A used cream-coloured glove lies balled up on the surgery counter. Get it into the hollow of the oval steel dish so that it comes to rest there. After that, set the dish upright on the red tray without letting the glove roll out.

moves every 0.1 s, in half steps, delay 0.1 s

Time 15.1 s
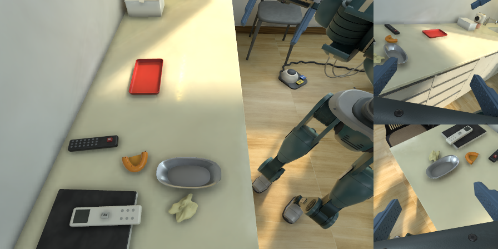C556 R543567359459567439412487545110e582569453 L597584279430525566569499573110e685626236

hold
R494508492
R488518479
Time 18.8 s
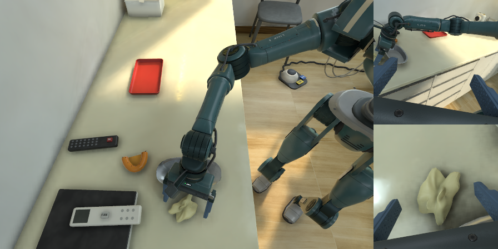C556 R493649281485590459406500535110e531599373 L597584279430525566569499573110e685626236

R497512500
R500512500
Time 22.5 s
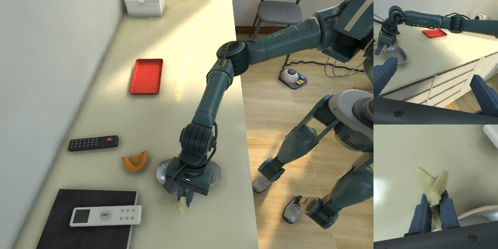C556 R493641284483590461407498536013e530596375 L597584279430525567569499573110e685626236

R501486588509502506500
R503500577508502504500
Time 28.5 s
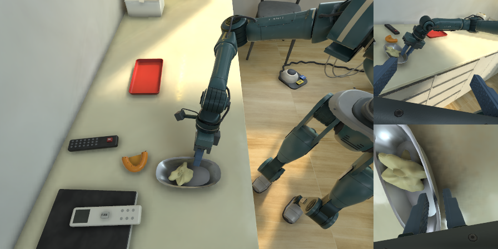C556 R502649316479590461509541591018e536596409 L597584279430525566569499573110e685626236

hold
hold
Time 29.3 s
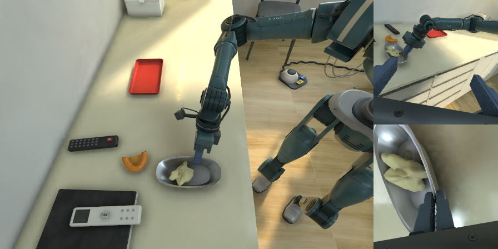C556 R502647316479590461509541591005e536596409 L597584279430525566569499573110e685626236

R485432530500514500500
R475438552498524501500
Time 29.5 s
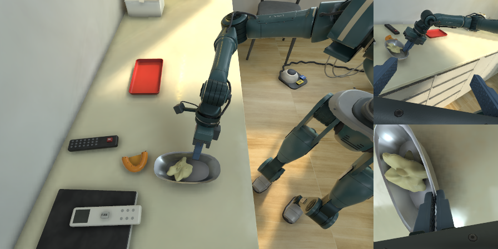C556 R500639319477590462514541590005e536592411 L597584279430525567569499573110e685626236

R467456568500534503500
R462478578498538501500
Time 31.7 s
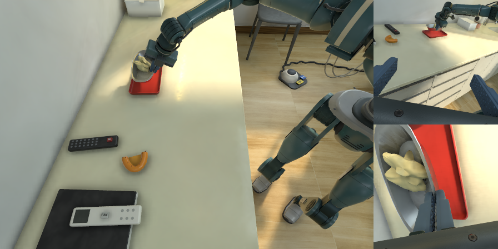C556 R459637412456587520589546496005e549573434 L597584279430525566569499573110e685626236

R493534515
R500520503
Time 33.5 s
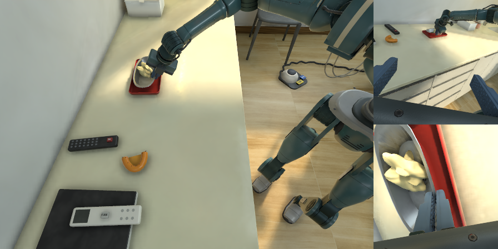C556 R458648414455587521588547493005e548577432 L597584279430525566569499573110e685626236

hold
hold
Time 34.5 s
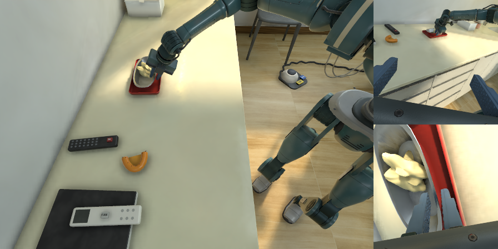C556 R459648414456587521588546493018e548577432 L597584279430525566569499573110e685626236

R509480496
R519464492
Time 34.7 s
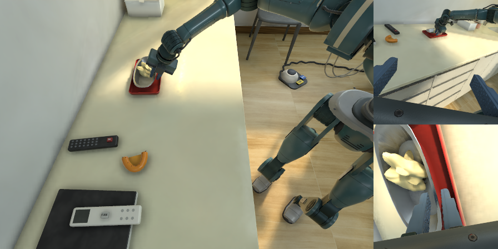C556 R459647413456587521588546493018e548577432 L597584279430525566569499573110e685626236

R528450488500500500525
R540436484
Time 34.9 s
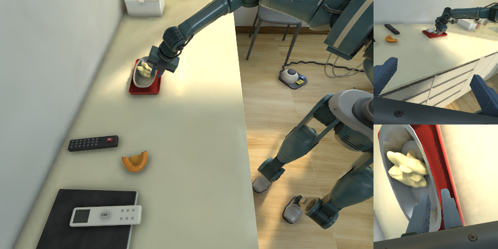C556 R461642413456587521588547493018e549574433 L597584279430525566569499573110e685626236

R555428481500500500540
R561432482500498500540
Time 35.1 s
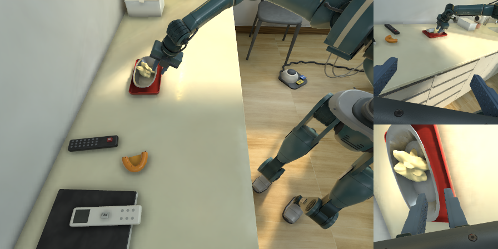C556 R466635411455587521588547493031e552570436 L597584279430525567569499573110e685626236

R557442484500498500540
R547458486499500498540
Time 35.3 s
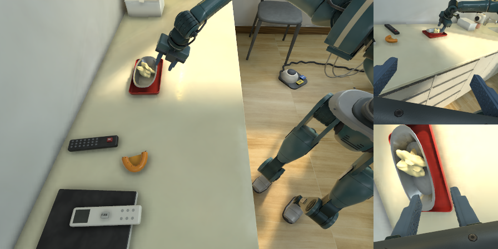C556 R473628409455587521588547493049e556564439 L597584279430525567569499573110e685626236

R535472490499500498540
R521484495
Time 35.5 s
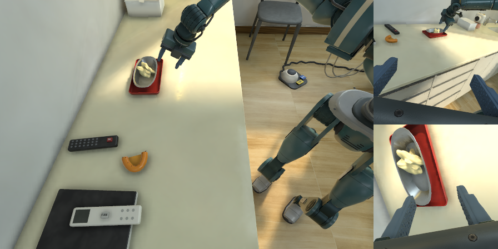C556 R477624408455587520588547493067e559560440 L597584279430525567569499573110e685626236

hold
hold
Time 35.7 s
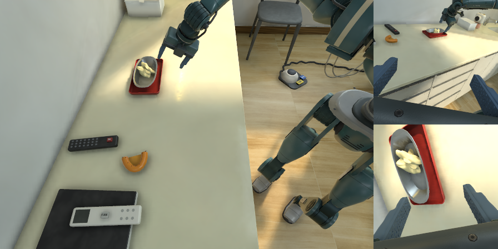C556 R479623407455587520588547493085e560558441 L597584279430525567569499573110e685626236

hold
hold
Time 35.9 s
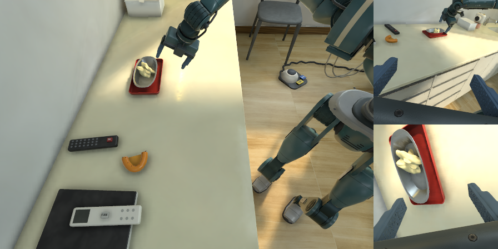C556 R479623407456587520588547493093e561558441 L597584279430525567569499573110e685626236

hold
hold
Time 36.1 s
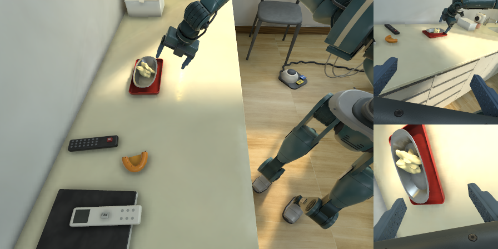C556 R479623407456587520588547493093e561558441 L597584279430525566569499573110e685626236

hold
hold
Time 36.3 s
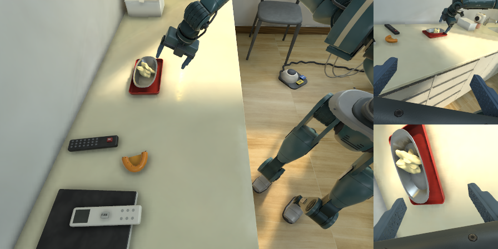C556 R479623407456587520588547493093e561558441 L597584279430525566569499573110e685626236

hold
hold
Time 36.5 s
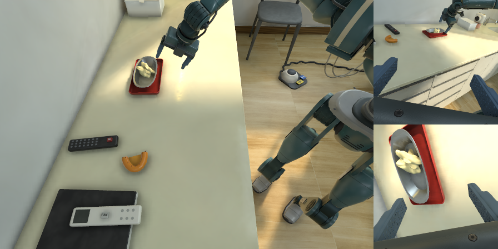C556 R479623407456587520588547493093e561558441 L597584279430525566569499573110e685626236

done
